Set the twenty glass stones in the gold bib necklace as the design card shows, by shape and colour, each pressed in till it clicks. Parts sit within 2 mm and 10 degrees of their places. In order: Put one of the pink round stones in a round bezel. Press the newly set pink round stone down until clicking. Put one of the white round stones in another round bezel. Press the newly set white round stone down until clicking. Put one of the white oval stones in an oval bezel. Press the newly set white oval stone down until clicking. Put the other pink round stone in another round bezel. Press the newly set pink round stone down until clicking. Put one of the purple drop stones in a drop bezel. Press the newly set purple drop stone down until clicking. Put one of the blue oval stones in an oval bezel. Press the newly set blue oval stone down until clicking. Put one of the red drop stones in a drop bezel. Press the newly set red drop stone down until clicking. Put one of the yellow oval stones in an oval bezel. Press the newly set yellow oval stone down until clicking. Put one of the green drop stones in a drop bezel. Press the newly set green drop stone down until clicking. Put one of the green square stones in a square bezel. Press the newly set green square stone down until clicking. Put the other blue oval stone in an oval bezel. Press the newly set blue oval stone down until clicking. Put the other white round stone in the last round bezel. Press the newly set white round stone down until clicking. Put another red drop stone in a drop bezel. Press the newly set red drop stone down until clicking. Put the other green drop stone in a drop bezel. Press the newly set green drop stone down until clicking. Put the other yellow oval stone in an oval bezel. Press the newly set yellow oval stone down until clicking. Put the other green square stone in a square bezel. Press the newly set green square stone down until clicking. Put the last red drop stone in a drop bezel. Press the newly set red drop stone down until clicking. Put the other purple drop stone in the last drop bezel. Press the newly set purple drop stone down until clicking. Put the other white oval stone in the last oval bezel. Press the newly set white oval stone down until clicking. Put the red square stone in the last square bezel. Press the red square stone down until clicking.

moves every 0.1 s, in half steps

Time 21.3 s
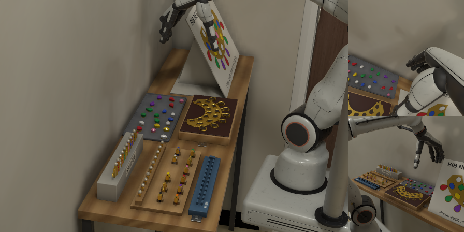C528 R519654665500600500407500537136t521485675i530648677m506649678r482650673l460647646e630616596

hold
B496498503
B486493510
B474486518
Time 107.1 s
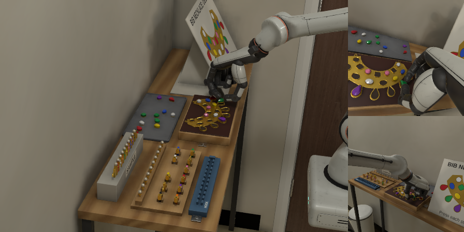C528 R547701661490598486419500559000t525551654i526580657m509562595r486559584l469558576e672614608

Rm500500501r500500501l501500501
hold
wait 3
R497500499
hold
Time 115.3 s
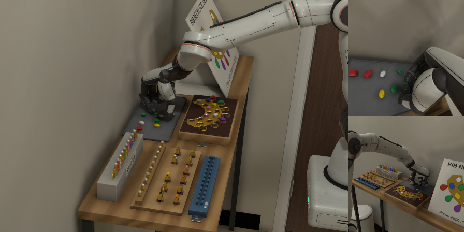C528 R496708648501600500429500571000t524550654i526580657m509561596r486557586l470557577e622613623

R533456508500468500500r500502498
R543462511498460501500
R543474511498458501500
R545478510500458500500
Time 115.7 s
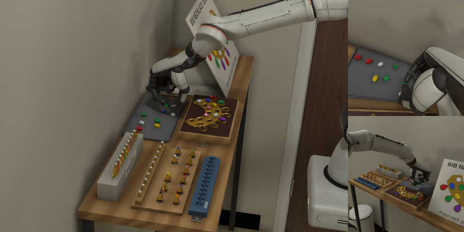C528 R505701650500600500412500548000t524551655i526580657m509562595r486559584l469557576e635610623

R543480511499458498500
R543486511497460499500
R540492510497460499500
R542496509497460499500
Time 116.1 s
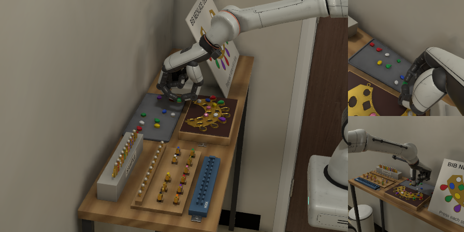C528 R514698652500600501402500518000t524551655i526580657m509562595r486559584l469557576e643610622

R540498510497460499500
R543500511497458499500
R546500512497456499500
R545498510497454499500
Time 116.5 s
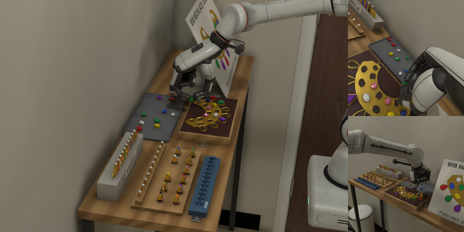C528 R523697654500600501401500485000t524551655i526580657m509562595r486559584l469557576e647609622

R544502508497454497500
R545510510497456497500
R538514508497464497500
R521514504499480496500
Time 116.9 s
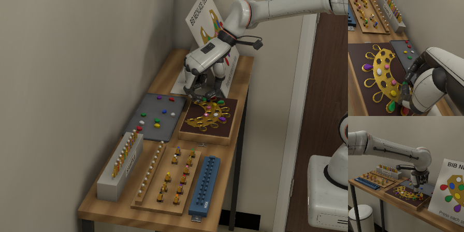C528 R532699656499600501411499455000t524551654i526580657m509562595r486559584l469557576e645609623

R509512501
hold
hold
R500500500499500498500
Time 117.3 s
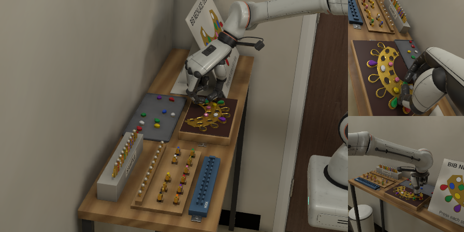C528 R533700656500600500412500452000t524551654i526580657m509562595r486559584l469557576e644609623

hold
hold
hold
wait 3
R500502500
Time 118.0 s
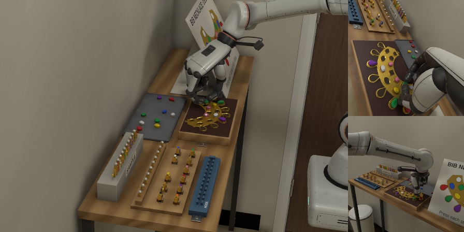C528 R533701656501600500412501452000t524551654i526580657m509562595r486559584l469557576e643610624

R498504501500498500500
R498506501
R500504500
R502504499
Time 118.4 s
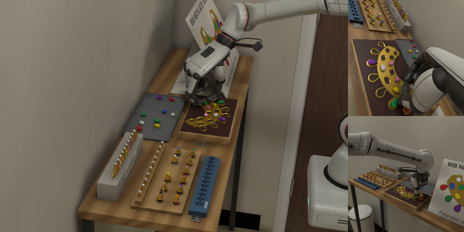C528 R532702656501600500413501451000t524551654i526580657m509562595r486559584l469557576e643610624

hold
hold
R500500500
hold
hold
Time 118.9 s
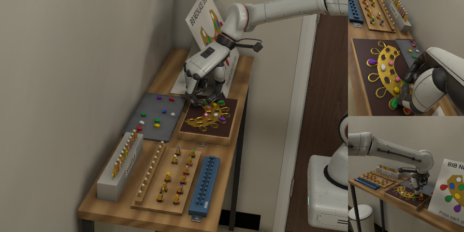C528 R532702656501600500413501451000t524550655i526580657m509562595r486559584l469557576e642610624

Rt500502499
Rt500501500i500499500
Rt500499500i500501500
Rt500498500i500502500
Rt500497500i500503500
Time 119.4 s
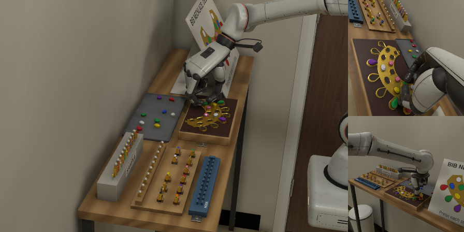C528 R532702656501600500413501451001t524550655i526581657m509562595r486559584l469557576e642610624

Rt500496500i499506500m500500503r500499503l500499502
Rt500498500r500501504
Rm500500503r500500505l500499502
Rm500500503r499501504l500500502
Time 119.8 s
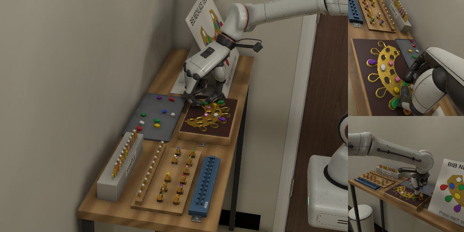C528 R532702656501600500413501451006t524546655i525586657m509562597r486559588l469556578e642610624

Rm500500503r499500503l501500502
R503498501m500500503r500500503l501500502
R503492501m499500503r500499502l501500502
R500484500499500503500m499500503l500500502
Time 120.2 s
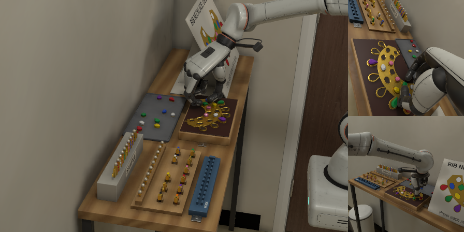C528 R532702656501600500413501451007t524546655i525587657m509562601r486559592l470556581e643610624

R494484496496500506500m500500503r500499501l500500503
R491488493494500511500m500500503r500499501
R489496494493500514500m500500503r500499501
R489502494493500514500r500499501l501500501
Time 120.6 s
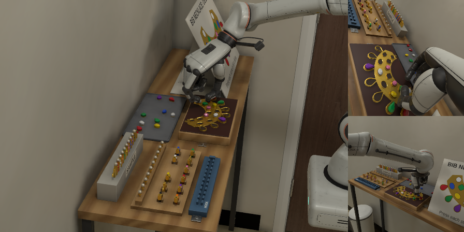C528 R530699655493600496413492451006t524546655i525587657m509561604r486558593l469556584e644610624

R494508496495500509500
R500512500
R500514500
R502518499
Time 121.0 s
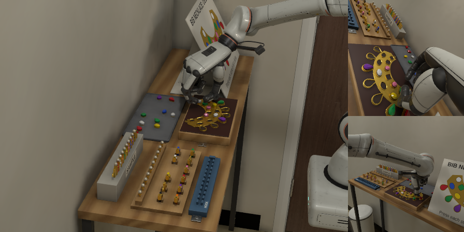C528 R529701654489599494413488452005t524548653i525587657m509561605r486557594l470556584e643609624

R502522499
R502522499
Rt501497504
hold
Rt501496506
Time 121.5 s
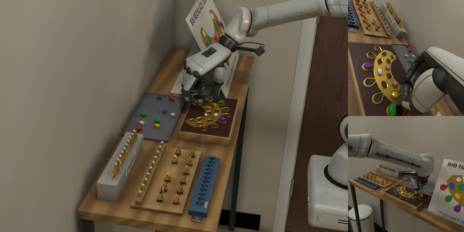C528 R529702654490599495413488452003t524549651i525587657m509561605r486557594l470556584e643610624

Rt501495506
R499516498t501494507
R499506498
R497492497499502498500t500493507
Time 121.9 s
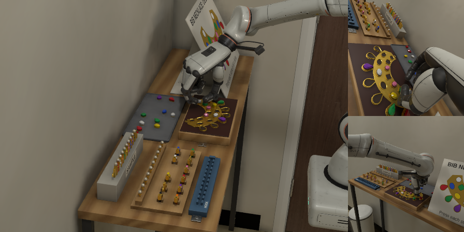C528 R529701654490599495413489452004t525548655i525587657m509561605r486557594l470556584e643610624

R480482497501514487500
R457474500504530477500t500495503
R435480500497544482500t500501498
R423492501491554493500t500503496
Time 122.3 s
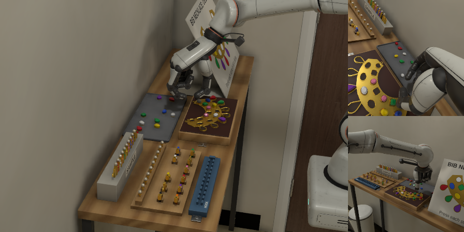C528 R518697654503600493403501476009t525543658i525587657m509561605r486557594l470556584e638610626

R419510502487560499500t500504496
R423536501486560503500
R436552502490550506500
R463546500496530506500
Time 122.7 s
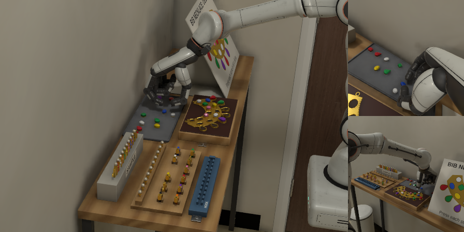C528 R503705654499598483401502515006t525547655i525587657m509561605r486557594l470556584e629612629

R487532499500512504500
R499514498501504504500
R503502501
hold
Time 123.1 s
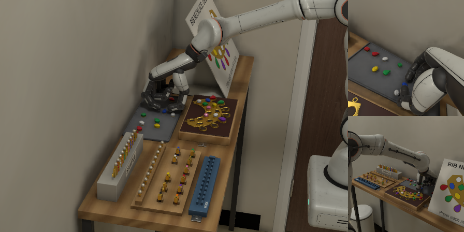C528 R502708654497598483402500519006t525547655i525587657m509561605r486557594l470556584e628612629

hold
hold
R500506500i500498500
R499512503t500504500i501495500
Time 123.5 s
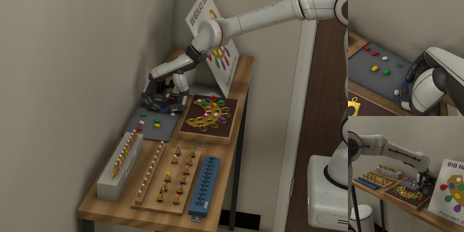C528 R501709654497599483402500519006t525547655i525587657m509561605r486557594l470556584e628612629

R501510502i501494500
Rt500504500i501494500
Rt499503500i500494500
Rt499503500i500494500
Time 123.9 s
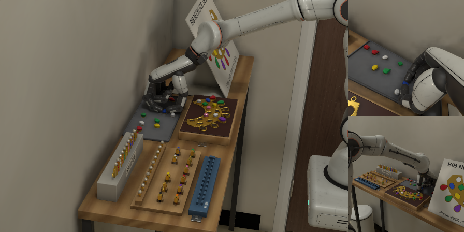C528 R501710655497599483402500519000t524551655i526580658m509561605r486557594l470556584e627612629

Rt500499499i500498499
Rt501502498i501497497m500500497r500500497l500500498
Rm500499495r500500496l500500496
Rt500504499i500497499r500500496
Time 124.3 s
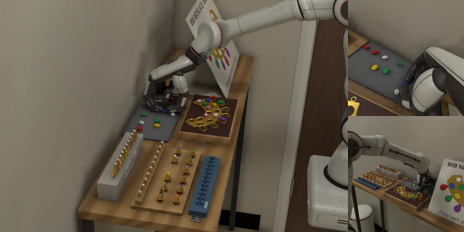C528 R501710655497599483402500519000t525551654i526579656m509561602r486557591l470556582e627612629

R502496499m500500495r500500496l501501496
R502486499500502500500m500500496r500500496l501501497
R505474496500506500500m500500496r500501496l501501497
R519456482500518500500t501503498m500501497r500501497l500501497
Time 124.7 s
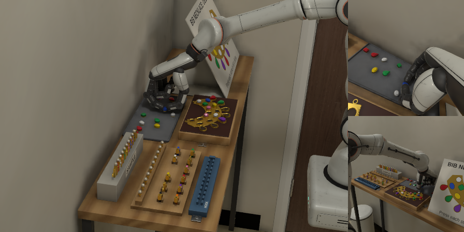C528 R502706654496598483403500523000t524551655i526579657m509561597r486557586l470557578e629612628

R534442467500530500500
R540444460502534499500m500502498r500502498
R541454458502534499500
R539462458500534500500
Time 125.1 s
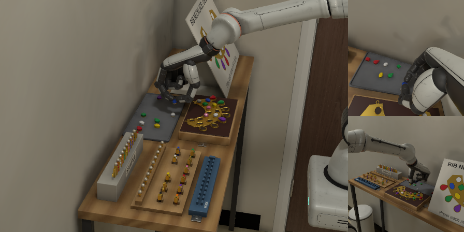C528 R510696645491598485412500547000t524551654i526579657m509563594r486559584l469558576e644609622

R538462461500536500500
R541472458501538497500
R544486454500540496500
R547494451501544497500
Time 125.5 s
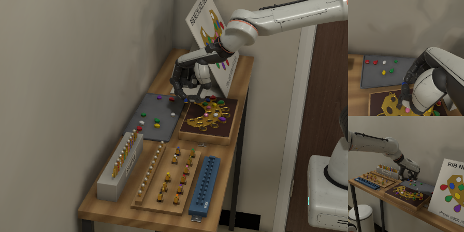C528 R519691636487598488431500572000t524551654i526579657m509563594r486559584l470558576e655610621

R547506451501544497500
R550532448501546497500
R542550455499540498500
R524548475499522496500
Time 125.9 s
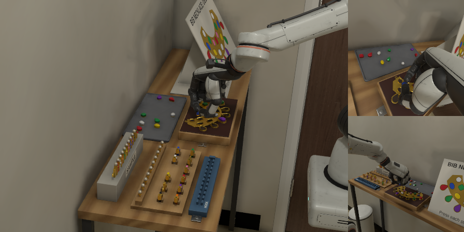C528 R528698626483598493456499590000t524551654i526579657m509563594r486559584l470558576e657610623

R510536492499508496500
R504518499
R502504499t501502500
Rm500499501r500500501l501500501
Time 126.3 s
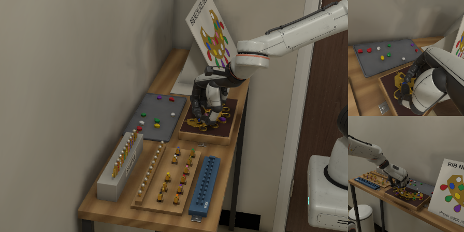C528 R529701625484598493458500591000t525551655i526578657m509563594r486559584l470558576e655610623

Rm500499502
R501500502t500502499
R498504501500502500500
R496506501
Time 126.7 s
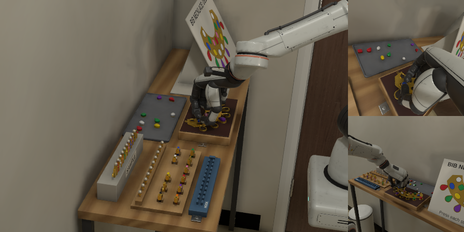C528 R529702625484598493459500591000t525551655i526578657m509562596r486559585l470558577e654610623

R498506501
R501504502
hold
R501502502
